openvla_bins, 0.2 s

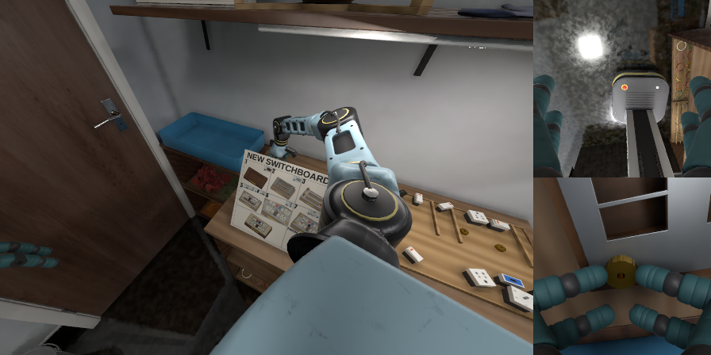R 51 -63 873, -7 66 75, -61 57 -56, 19, tips 18 -18 109, 19 17 109, -19 13 107, -19 -14 107. L -466 191 307, 0 70 72, 58 -58 57, 112, tips 19 66 131, 19 -66 131, -19 -66 131, -19 66 131. Base. Head -54 46. Camera 625, 0 -69 -72

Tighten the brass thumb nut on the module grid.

134 126 130 127 187 187 7 128 128 128 128 128 128 128 128 128 128 128 128 128 128 128 128 128 128 255 128 128 128 128 128 128 128 128 128 128 128 128 128 128 128 128 128
